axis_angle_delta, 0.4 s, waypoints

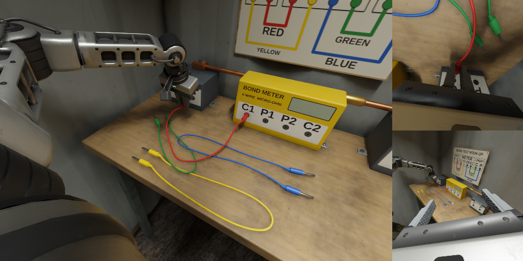R 263 -316 366, 62 78 -13, 76 -54 36, 110. L 496 423 57, 32 14 -94, -13 99 10, 13. Base. Head 39 41. Camera 106 53 394, 59 48 -65, 63 -78 0

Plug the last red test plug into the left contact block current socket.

right position: 0.0 0.0 0.0
left position: 0.6 0.0 0.1; rotation: -0.26 -0.72 0.65 0.1; gripper: 0.0
base: 0.0 0.0 0.0
head: -0.1 0.0
